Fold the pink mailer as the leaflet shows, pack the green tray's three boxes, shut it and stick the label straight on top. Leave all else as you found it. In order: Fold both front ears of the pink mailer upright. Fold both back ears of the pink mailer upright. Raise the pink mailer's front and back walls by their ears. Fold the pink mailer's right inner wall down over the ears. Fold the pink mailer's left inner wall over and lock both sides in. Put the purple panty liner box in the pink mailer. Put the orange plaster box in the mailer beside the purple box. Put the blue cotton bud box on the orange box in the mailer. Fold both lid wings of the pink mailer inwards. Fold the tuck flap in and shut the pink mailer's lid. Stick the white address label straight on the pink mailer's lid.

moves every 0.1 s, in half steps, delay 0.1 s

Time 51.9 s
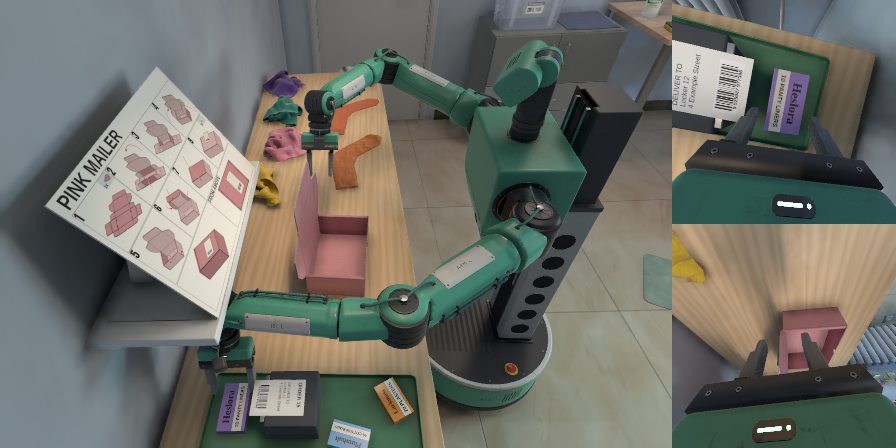C544 R478689499495591460600503495050e537645596 L431720347500593463400500499076e524668359

hold
R503496503
hold
hold
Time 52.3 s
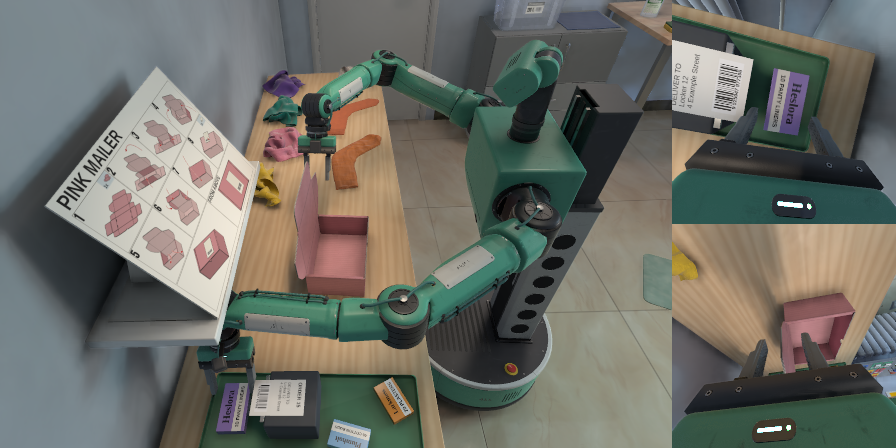C544 R476689496495591459599501490050e536644594 L431721347500593462400500499076e524668359

hold
R503498500
L503496500
hold
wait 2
